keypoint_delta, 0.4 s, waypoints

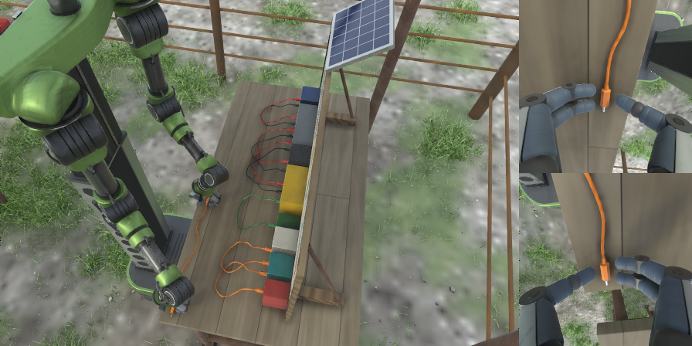R -308 1393 347, 4 100 -1, 98 -4 -20, 24, tips 0 -21 130, 12 20 131, -12 20 130. L -221 1393 783, 4 100 -1, -98 4 20, 25, tips 0 22 129, 12 -20 130, -12 -20 130. Base. Camera 2248, 0 83 56, 100 0 0

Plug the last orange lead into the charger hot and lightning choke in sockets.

R499519502497501501505500499t500500500i500501500m500500500 L499519500500500500500500500t500500500i500499500m500499500 B500500500
